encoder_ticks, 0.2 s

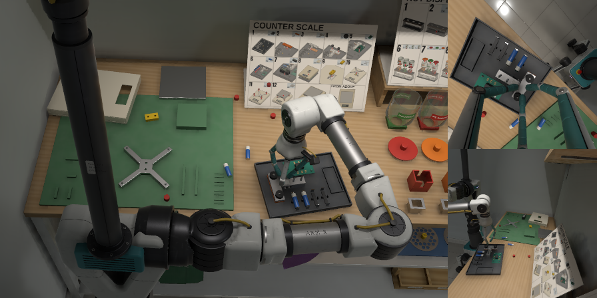R joints 87 88 -76 113 -90 94 99, 412 -409 871, 0 0 -100, -28 96 -1, 18, tips 0 -17 199, 13 7 198, -13 8 198. Torso joints 256. Base. Camera -440 -216 2161, 59 -1 -81, 5 -100 5
3033,3046,1186,3336,1029,3114,3174,18,0,-17,199,13,7,198,-13,8,198,256,0,0,2048

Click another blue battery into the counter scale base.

3083,2925,1140,3349,1024,3125,3284,29,0,-21,200,18,11,200,-18,11,200,257,0,0,2048
